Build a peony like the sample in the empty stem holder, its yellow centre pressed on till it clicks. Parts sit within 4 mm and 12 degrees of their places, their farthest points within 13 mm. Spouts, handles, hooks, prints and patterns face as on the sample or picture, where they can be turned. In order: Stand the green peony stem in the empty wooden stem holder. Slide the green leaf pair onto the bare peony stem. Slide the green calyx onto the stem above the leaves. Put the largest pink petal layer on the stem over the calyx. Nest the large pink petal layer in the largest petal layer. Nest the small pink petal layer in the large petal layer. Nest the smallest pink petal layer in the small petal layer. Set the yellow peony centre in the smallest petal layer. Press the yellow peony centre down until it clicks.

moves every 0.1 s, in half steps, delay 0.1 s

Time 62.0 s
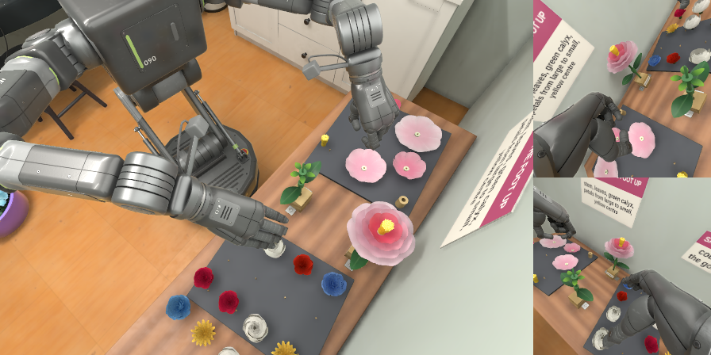C563 R488631299515594531590500457096t515488623i521606624m504606625r487607622l472604602e382590311 L548640346506599508460495592010t517471606i518437608m506456574r490460566l479461560e536620437

L591562554496486500500t501497499i500503499m500500499r500500499l500500499
L591562554495486502500t500500499i499500500m500501500r500499500l501500500
L589562553495486502500t500499500m500500501e505518549
L589562553493486502500t500496499i500502499m500500499r500500499l500500499e503518544
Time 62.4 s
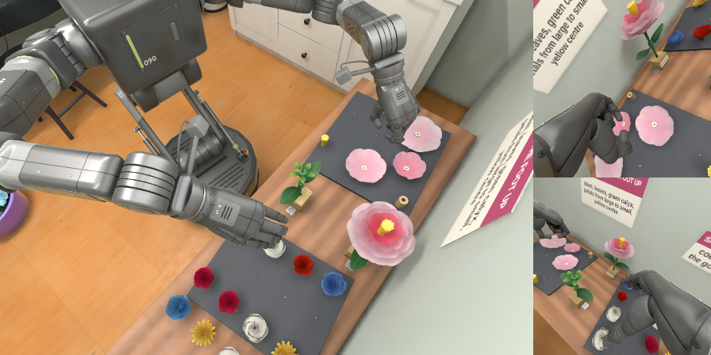C563 R488631299515594531590500457096t515488623i521606624m504606625r487607622l472604602e382590311 L566652356505600505452498588009t518471606i518438607m506457574r490460566l479461559e538627448

L589562553494486500500t500498500i500499500m500499500r500500501l499500500
L591562554494486500500l500500501
L589564553496486500500t500500501i500499501m500500501r500500501l500500501
L588560550495486502500
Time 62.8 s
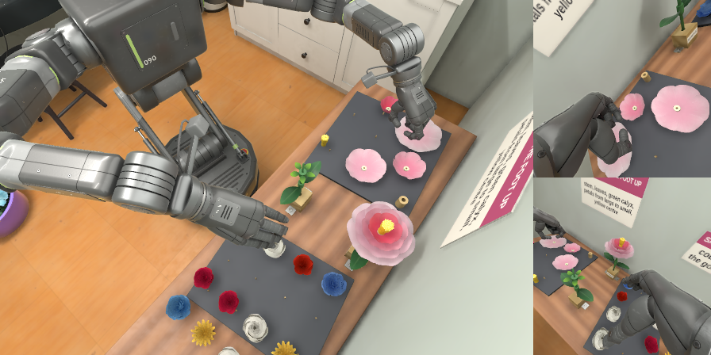C563 R488631299515594531590500457096t515488623i521606624m504606625r487607622l472604602e382590311 L583664365503600502444500583008t518469606i518437607m506456574r490460566l478461559e538631456

L581556546495486502500
L567546538496488500500
L549534529496492499500
L528516517
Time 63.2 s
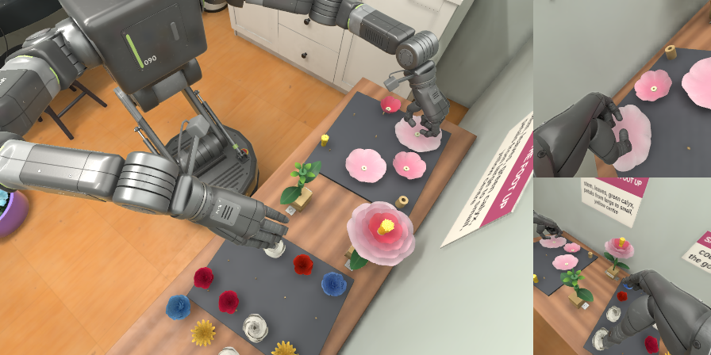C563 R488631299515594531590500457096t515488623i521606624m504606625r487607622l472604602e382590311 L599676374501600499437502578007t517469606i518437608m506456574r490460566l478461560e537634457

L510506508
hold
hold
hold
